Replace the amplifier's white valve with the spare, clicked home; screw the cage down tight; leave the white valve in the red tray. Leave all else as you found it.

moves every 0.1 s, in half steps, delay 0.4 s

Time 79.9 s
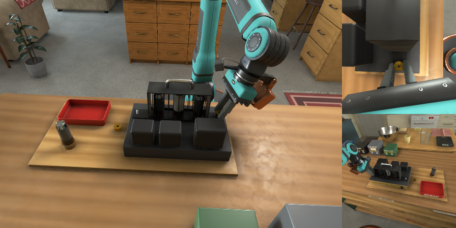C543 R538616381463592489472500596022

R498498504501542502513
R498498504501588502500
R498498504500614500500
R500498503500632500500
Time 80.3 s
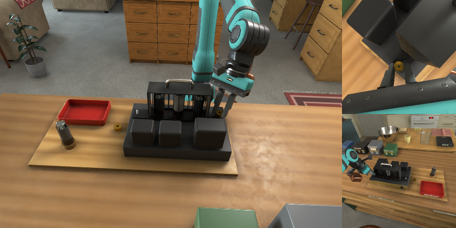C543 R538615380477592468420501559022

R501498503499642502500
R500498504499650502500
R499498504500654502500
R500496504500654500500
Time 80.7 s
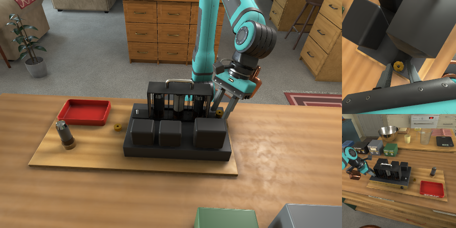C543 R537615381468592478444500583035

R501496504500650500500
R502496504500632500500
R500498503501604502500
R499498504501544501500
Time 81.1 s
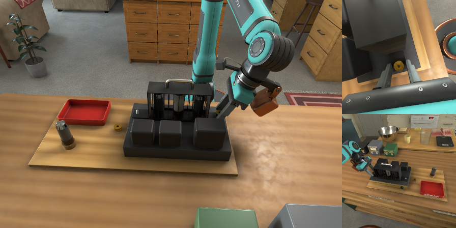C543 R538616381462592503510500600035

R499498502502482501465
R501498503500422500500
R499498502500384500500
R499498502500362500500
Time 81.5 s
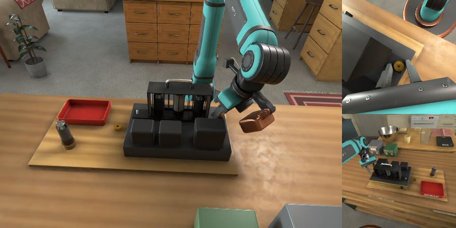C543 R538615381478592531582500557035

R500498500500352500500
R500498500500346500500
R500498500500346500500
R500498500502352502500
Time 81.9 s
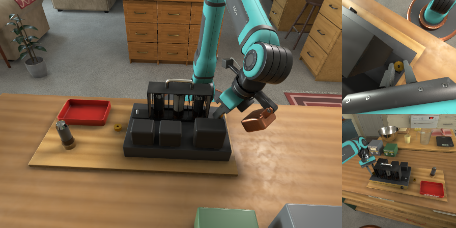C543 R538616381471592525566500575024

R500496502502360502500
R499496502501376503500
R499496502501394503500
R500496503500428503500
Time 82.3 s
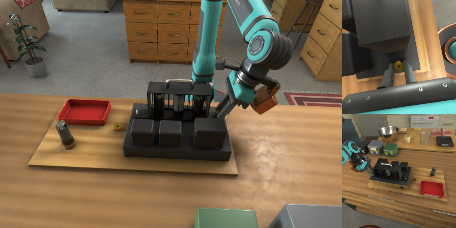C543 R538616381462592495490501599023

R500496503500460503500
hold
hold
hold
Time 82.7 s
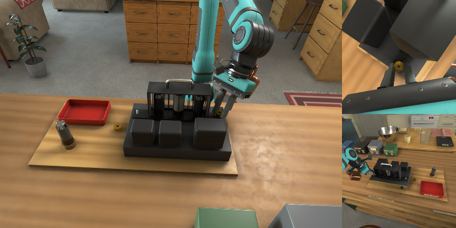C543 R538616380474592471427501568022

hold
hold
hold
hold
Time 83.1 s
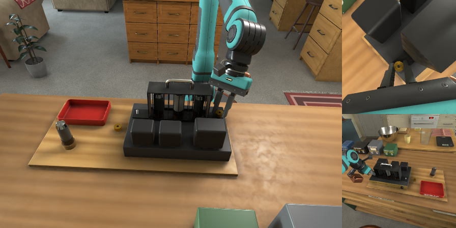C543 R538616380479592467416500555022

hold
R499496506500524500513
R499494506500554500500
R499494506500588500500
R501496502501610502500
R500500500501628501500
R499498502502642501500
R498498504499650502500
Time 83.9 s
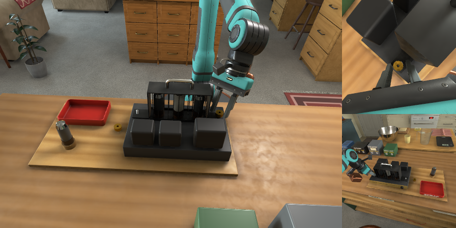C543 R538615381474592471426501567035

R499498504500654502500
R500498504500652502500
R501498504500648502500
R500496504500632500500
